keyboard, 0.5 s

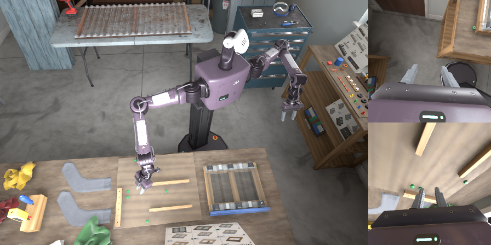R -242 1305 424, -30 91 -29, 65 -3 -76, 27. L 729 1200 885, 6 93 -37, -99 1 -14, 62. Base. Camera 1404, 1 82 58, 100 -2 0

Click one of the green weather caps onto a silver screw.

R> a80 f24 s21 k2 q4 j4
